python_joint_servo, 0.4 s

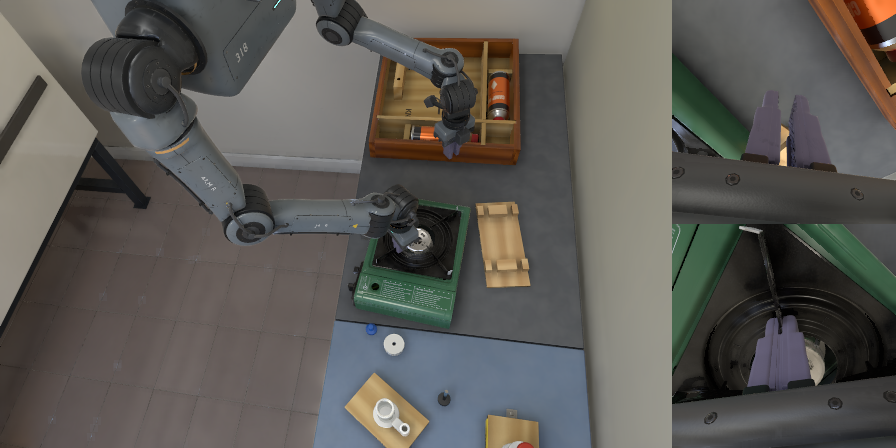R joints 10 4 -44 63 -24 -66 10, 344 -25 93, 0 0 -100, -82 57 0, 1. L joints -2 13 -2 80 -48 -72 13, 381 273 147, 0 0 -100, 58 81 0, 12. Torso joints 756. Base. Camera 576 -583 1262, -31 41 -86, 90 41 -13
right.servo_j([0.166, 0.065, -0.769, 1.106, -0.413, -1.152, 0.172])
right.gripper.move(0.001)
left.servo_j([-0.028, 0.226, -0.039, 1.395, -0.830, -1.262, 0.229])
left.gripper.move(0.012)
torso.move(0.756)
base.move(0.000, 0.000, 0.000)

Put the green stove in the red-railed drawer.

right.servo_j([0.078, 0.116, -0.657, 1.364, -0.537, -1.282, 0.172])
right.gripper.move(0.000)
left.servo_j([-0.050, 0.167, -0.081, 1.404, -0.637, -1.289, 0.384])
left.gripper.move(0.052)
